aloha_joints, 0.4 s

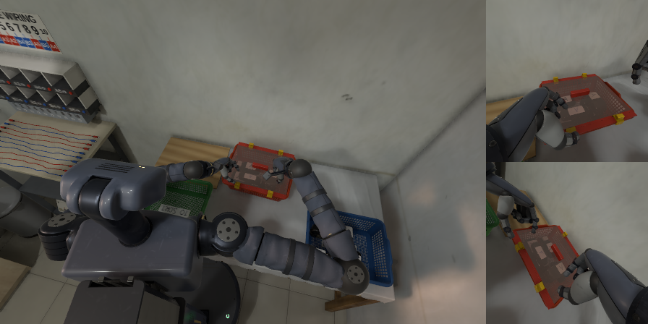R joints 95 112 -84 133 90 -63 10, 358 -410 992, 0 0 -100, 98 21 0, 10, tips 15 29 125, 15 64 126, 6 44 74, -10 40 66, -21 39 60. L joints 58 1 -75 107 26 -71 92, 411 -238 929, -13 -60 -79, -96 27 -4, 33, tips 15 -13 124, 15 -79 126, 6 -43 71, -10 -41 63, -22 -40 57. Torso joints 639. Base. Camera -150 -250 1780, 60 -2 -80, -1 -100 2
[1.006, 0.015, -1.303, 1.863, 0.459, -1.238, 1.606, 0.34, 0.015, -0.013, 0.124, 0.015, -0.079, 0.126, 0.006, -0.043, 0.071, -0.010, -0.041, 0.063, -0.022, -0.040, 0.057, 1.661, 1.949, -1.457, 2.314, 1.570, -1.097, 0.181, 0.11, 0.015, 0.029, 0.125, 0.015, 0.064, 0.126, 0.006, 0.044, 0.074, -0.010, 0.040, 0.066, -0.021, 0.039, 0.060, 0.639, 0.000, 0.000, 0.000]

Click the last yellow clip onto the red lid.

[1.209, -0.008, -1.242, 1.947, 0.655, -1.619, 1.551, 0.34, 0.015, -0.014, 0.124, 0.015, -0.079, 0.126, 0.006, -0.044, 0.074, -0.010, -0.041, 0.066, -0.022, -0.040, 0.059, 1.661, 1.948, -1.456, 2.315, 1.570, -1.098, 0.183, 0.10, 0.015, 0.029, 0.125, 0.015, 0.065, 0.125, 0.006, 0.044, 0.074, -0.010, 0.040, 0.065, -0.021, 0.039, 0.060, 0.639, 0.000, 0.000, 0.000]
